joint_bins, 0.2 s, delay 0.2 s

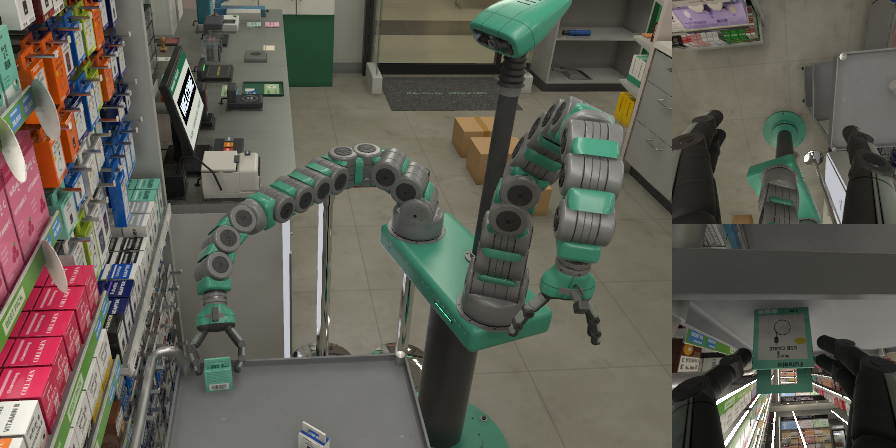R joints 38 30 -33 0 47 19 -154, 784 185 865, 17 79 -59, -98 20 -1, 72, tips 0 -45 146, 12 44 147, -12 44 146. L joints 50 2 10 19 -20 33 101, 229 614 1161, 0 0 -100, 91 -41 0, 126, tips 0 75 145, 12 -74 147, -12 -74 147. Camera 973 1316 1953, -33 -79 -52, -93 37 3

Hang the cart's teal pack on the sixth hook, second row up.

129 128 127 128 128 128 128 146 128 128 128 128 128 128 128 128 128 128 128 128 128 128 128 128 255 128 128 128 128 128 128 128 128 128
